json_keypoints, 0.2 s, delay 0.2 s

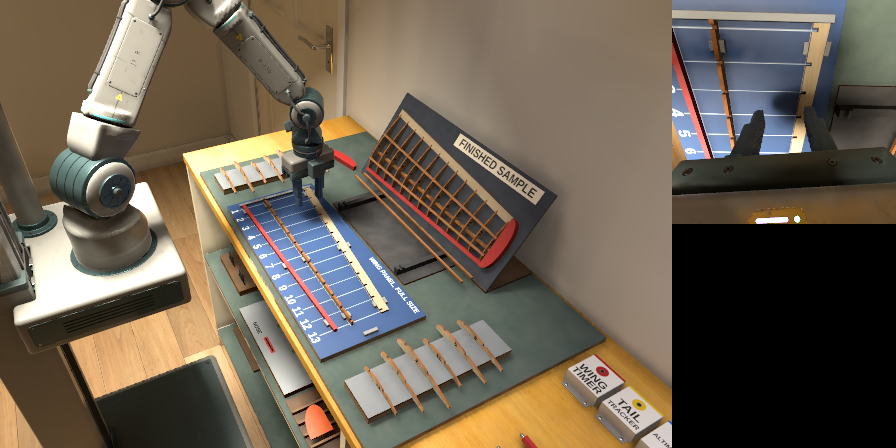R 493 6 75, 0 0 -100, 99 12 0, 44. Base. Camera 66 -926 801, 37 69 -62, 89 -46 2
{"arm": {"points": [492.6, 6.6, 195.3, 461.0, 2.7, 75.2, 524.5, 10.1, 75.3]}, "base": [0.0, 0.0, 0.000]}

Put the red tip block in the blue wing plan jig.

{"arm": {"points": [579.9, 91.9, 196.1, 548.8, 86.7, 76.0, 611.9, 97.1, 76.2]}}
